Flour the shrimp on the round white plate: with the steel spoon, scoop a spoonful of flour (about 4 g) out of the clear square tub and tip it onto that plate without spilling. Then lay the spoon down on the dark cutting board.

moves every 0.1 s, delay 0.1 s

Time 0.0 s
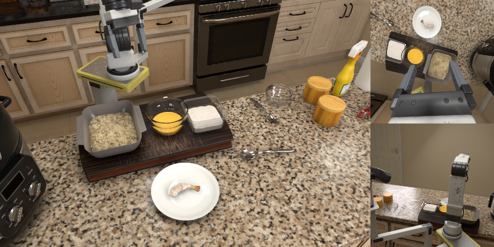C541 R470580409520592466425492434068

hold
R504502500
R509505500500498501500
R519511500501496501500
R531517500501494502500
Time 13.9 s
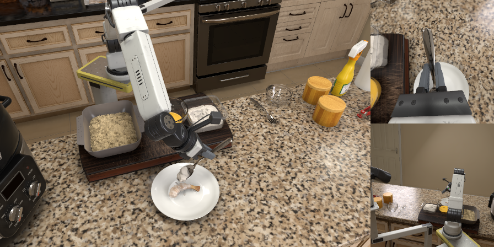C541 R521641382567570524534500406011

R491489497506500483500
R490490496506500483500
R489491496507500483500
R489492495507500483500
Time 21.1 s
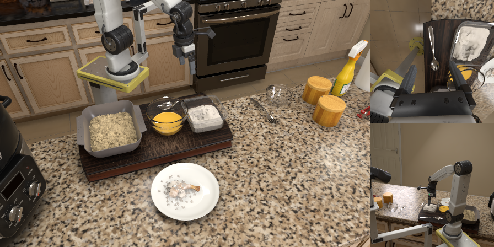C541 R505626469510599505547500412067

hold
hold
hold
hold
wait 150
done
